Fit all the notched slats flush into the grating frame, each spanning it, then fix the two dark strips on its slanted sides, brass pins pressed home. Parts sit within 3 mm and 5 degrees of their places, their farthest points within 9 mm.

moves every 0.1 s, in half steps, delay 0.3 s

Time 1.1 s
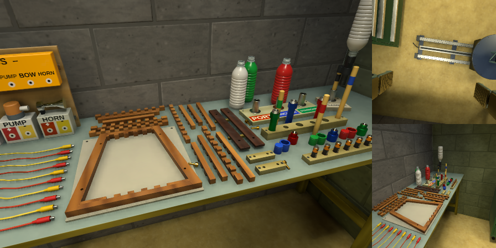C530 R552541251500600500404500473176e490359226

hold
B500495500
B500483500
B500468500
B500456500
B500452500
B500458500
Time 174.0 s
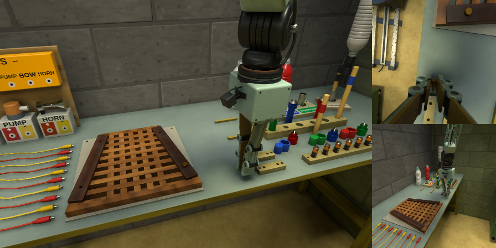C530 R541598364500600499474501596013e506413314

R510494501
R510486503
R514480504
R519478506
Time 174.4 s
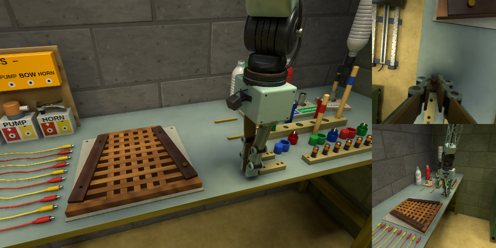C530 R542599365499600499473500596013e507415314

R521484507
R521488507502502498500
R520494505
R518498504
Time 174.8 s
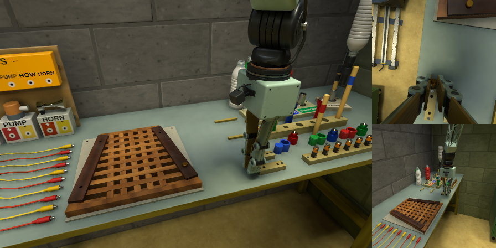C530 R544596365499600499474500596013e507413313

hold
hold
R500494500
R498488500
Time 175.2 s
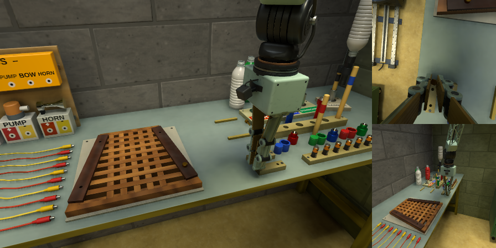C530 R547595366499600500474500597013e509413312

R498470500
R492458499
R467446494
R437444490
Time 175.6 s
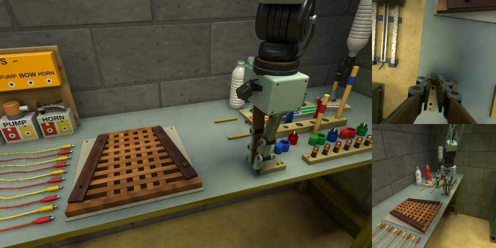C530 R547593366500600501474499597013e507410311

R411460485
R397484483
R393500484
R391500484
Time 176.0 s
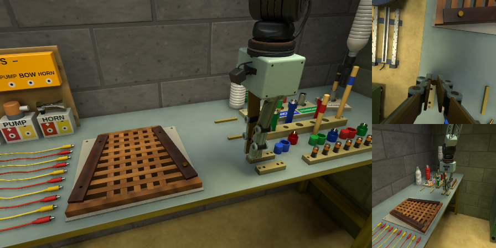C530 R538582364501600502475499597013e498399308

R391500482
R391500482
R391502482
R391500482
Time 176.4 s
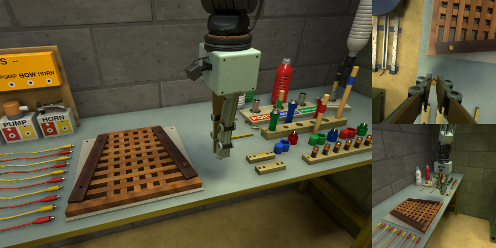C530 R518581361501600501474499597013e489394310

R391500482
R391500482
R393502482
R393500482
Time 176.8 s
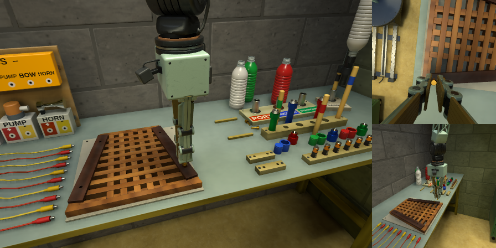C530 R493581357501600501474499597013e472387313

R393500482
R391502482
R391502482
R393502484
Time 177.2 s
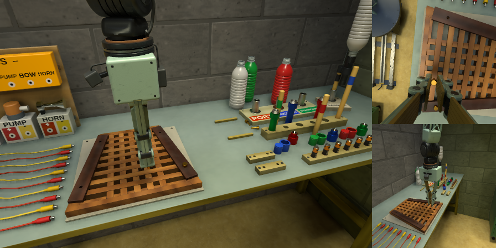C530 R470581353501600501475499597013e456384316

R397504485
R407510486
R435520490
R463528493
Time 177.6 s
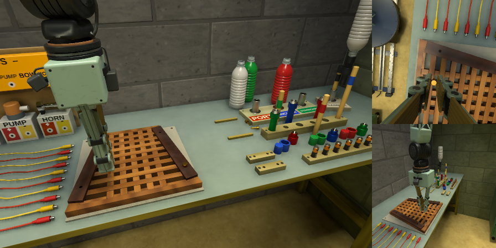C530 R447581349501600501474500597013e440383318

R484528498
R494520499
hold
hold
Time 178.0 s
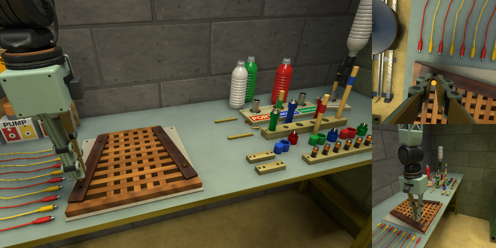C530 R435586347501600500474500597013e433386321

hold
R500504502
R502508502
R502512502
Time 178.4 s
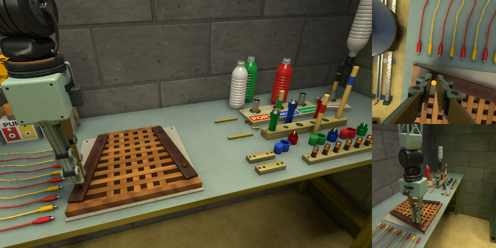C530 R435587347500600500474500597013e433387322

R500512500
R500510500
R500510498
R500512498
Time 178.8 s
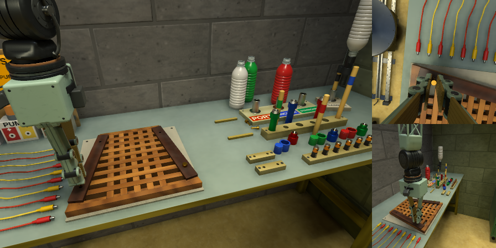C530 R435589347500600500474500597013e433389324

R500512500
R500512500
R500500500
hold
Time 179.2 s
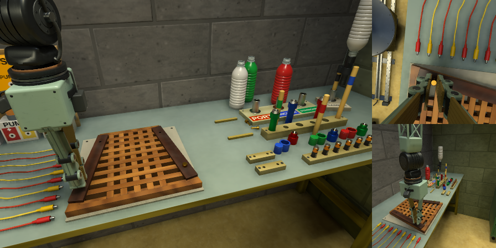C530 R435591347500600501474499597013e434390325

hold
hold
hold
hold
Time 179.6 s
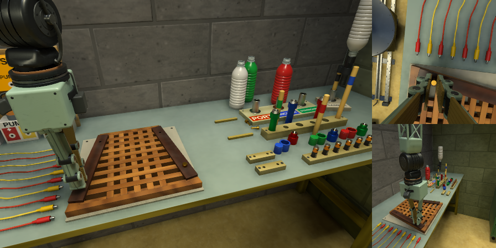C530 R435591347500600500474499597013e434391325

R500498500502500500510
R500498500500500500505
hold
hold
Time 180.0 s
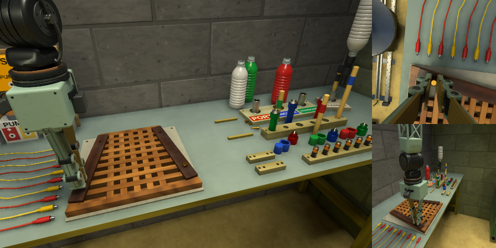C530 R435591347500600500474500597013e434391325

hold
hold
R500500500
R500488500
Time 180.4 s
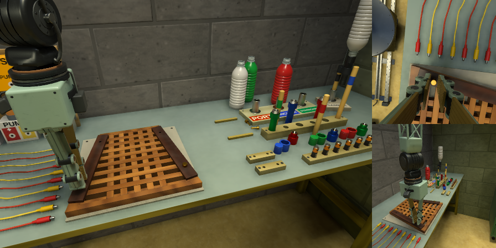C530 R435591347500600500474500597018e434390325

R500474500
R499474508
R495488522
R495502524
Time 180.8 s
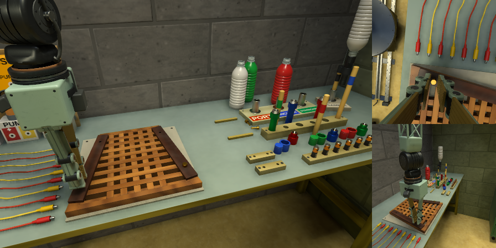C530 R435588347500600500474500597018e433388323

R497508510
R500512502
R500512500
R500512500
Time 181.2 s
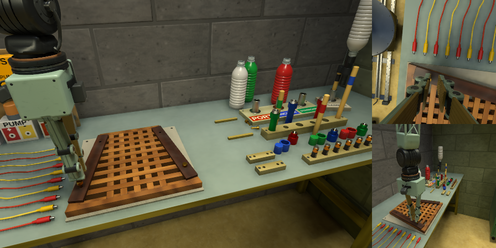C530 R434587350500600500474500597018e433388323

R500514500
R500516500
R502516500
R502520500
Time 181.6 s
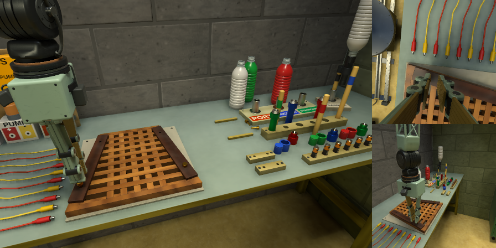C530 R434590350500600500474500597018e433390324

R502522502
R500522502
hold
hold
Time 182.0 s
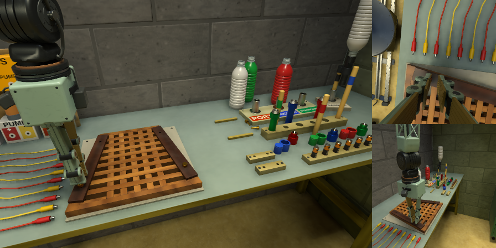C530 R434591350500600499474501597017e433391325

R501494504
R509474507
R538462521502504500500
R568464537502508500500
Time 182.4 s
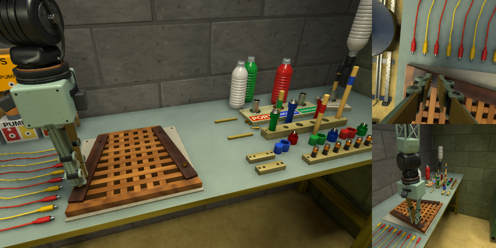C530 R434591351500600499474501597018e433391325

R590482550500510500500
R596494553500510500500
R596500555500510498500
R596500553502510498500
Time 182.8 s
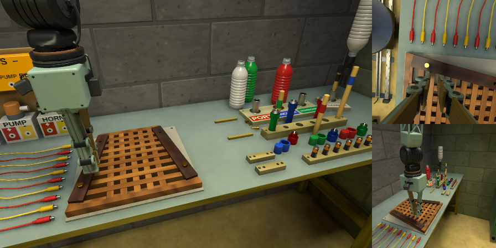C530 R447584357499600500479500598018e442388322

R598500553502510498500
R600500553502510496500
R598502555502510496500
R594500552502510496500
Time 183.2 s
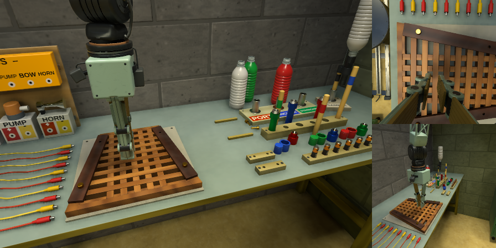C530 R467584369498600500486500599018e456392322

R596500553502510496500
R596500553502510496500
R596502553502510496500
R596500555502510496500
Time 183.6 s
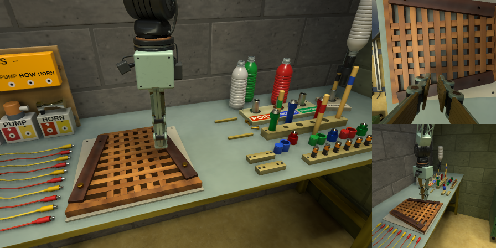C530 R487584380499600499493500600018e468398323

R596500555502510496500
R596500555502510496500
R596502553502510496500
R596502555504510497500
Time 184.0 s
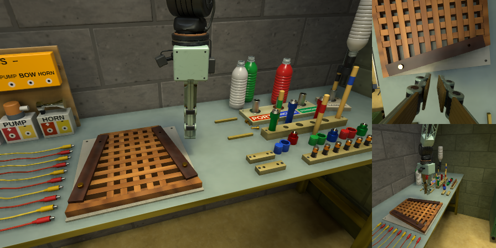C530 R507584391499600499501501600018e479407325

R596502553504510497500
R596502553502510496500
R598500555502510496500
R596502555504510497500
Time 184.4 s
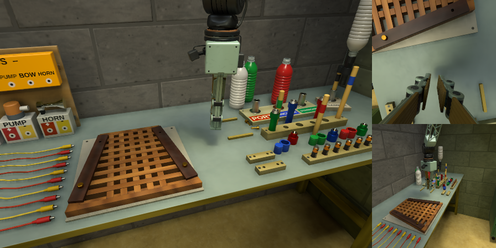C530 R528584403499600499508501600018e490418327

R596502555504510497500
R594504554504508497500
R588514554504508497500
R581524547504508497500
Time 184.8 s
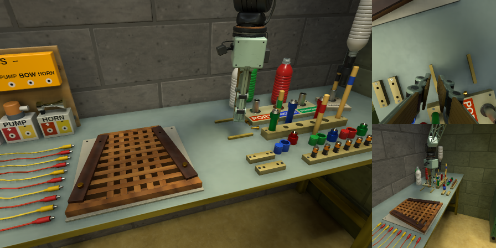C530 R548584414499600499515501599018e500434329

R554536533502508496500
R528542518
R509534509
R501522504504502497500
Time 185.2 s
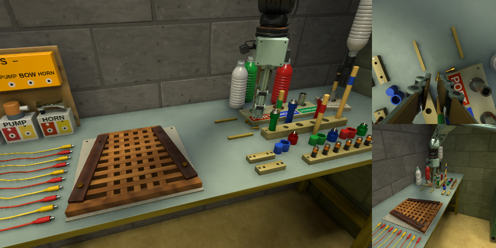C530 R564588423498600499521502598018e508457332

hold
hold
R500500500
hold
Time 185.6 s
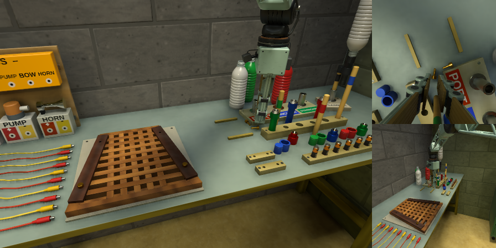C530 R565593424500600500523500597018e508460332

hold
R502504500
R504508499
R504512499
R502512498
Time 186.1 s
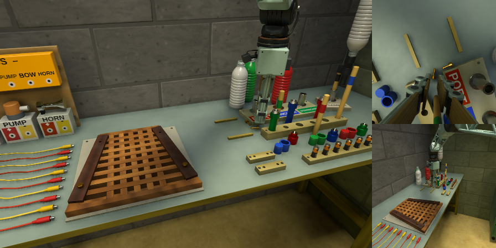C530 R565593424500600501523499597018e508460332

R500512500
R500512500
R500512500
R500512500
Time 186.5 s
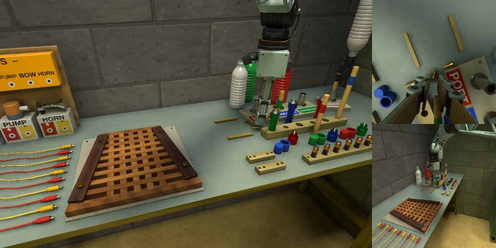C530 R566595424500600501523499597018e509461332

R500514500
R500514500
R500512498
R500510500
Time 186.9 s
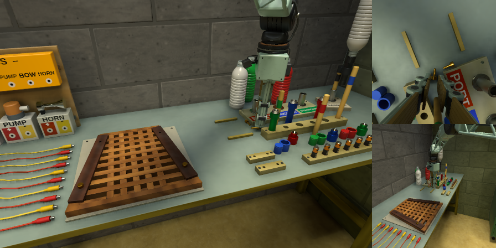C530 R566597424500600501523499597018e509463332

R500508500
R500508500
hold
hold
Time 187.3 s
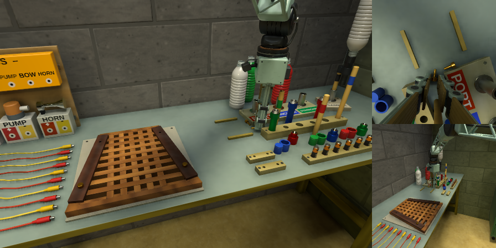C530 R566600424500600501523499597018e509465333

R498500500498500500482
hold
hold
hold
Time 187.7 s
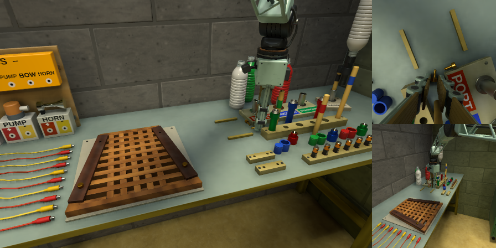C530 R566601424500600501523500597018e509466333

hold
hold
R500480502500494500500
R496462501500486500500
R480448501500476500500
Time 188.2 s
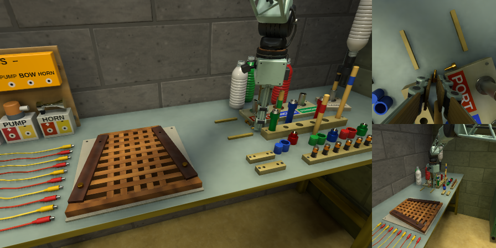C530 R566601423500600500523500597013e509466333

R462454501500468500500
R443466503498462500500
R435478504498462500500
R431494505498462500500
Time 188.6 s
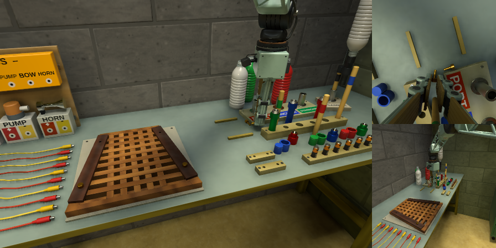C530 R563593424500600501510499600013e506456332

R433498506498462502500
R431500505498462502500
R433502506498462502500
R431498505498462502500
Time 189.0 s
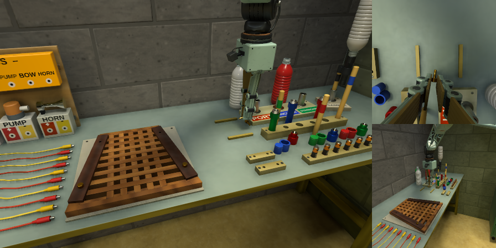C530 R550589425501600501481500598013e498446334

R431498505500462502500
R431502503500462502500
R433498506500462502500
R433500506498464502500
